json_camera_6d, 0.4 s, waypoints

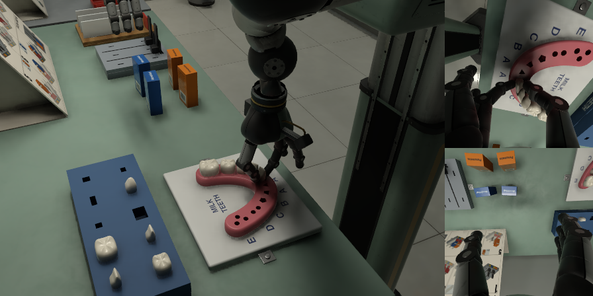R -213 -277 893, 0 79 61, 43 55 -71, 126, tips 0 -75 145, 23 74 147, 0 74 147, -23 74 147. L 75 43 832, -2 79 61, -80 35 -48, 11, tips 0 16 144, 23 -78 145, 0 -12 147, -23 -78 145. Base. Camera 599, 0 -79 -61
{"right": {"position": [-0.213, -0.277, 0.893], "rotation": [0.900, -0.266, 0.344, 0.435, 0.551, -0.712], "gripper": 0.126, "thumb": [0.000, -0.075, 0.145], "index": [0.023, 0.074, 0.147], "middle": [0.000, 0.074, 0.147], "ring": [-0.023, 0.074, 0.147]}, "left": {"position": [0.075, 0.043, 0.832], "rotation": [0.599, 0.494, -0.630, -0.801, 0.354, -0.484], "gripper": 0.011, "thumb": [0.000, 0.016, 0.144], "index": [0.023, -0.078, 0.145], "middle": [0.000, -0.012, 0.147], "ring": [-0.023, -0.078, 0.145]}, "base": [0.000, 0.000, 0.000]}

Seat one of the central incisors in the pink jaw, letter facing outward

{"right": {"position": [-0.213, -0.277, 0.893], "rotation": [0.900, -0.266, 0.344, 0.435, 0.551, -0.712], "gripper": 0.126, "thumb": [0.000, -0.075, 0.145], "index": [0.023, 0.074, 0.147], "middle": [0.000, 0.074, 0.147], "ring": [-0.023, 0.074, 0.147]}, "left": {"position": [0.075, 0.037, 0.828], "rotation": [0.599, 0.494, -0.630, -0.801, 0.353, -0.484], "gripper": 0.019, "thumb": [0.000, 0.022, 0.144], "index": [0.023, -0.082, 0.143], "middle": [0.000, -0.018, 0.147], "ring": [-0.023, -0.082, 0.143]}, "base": [0.000, 0.000, 0.000]}
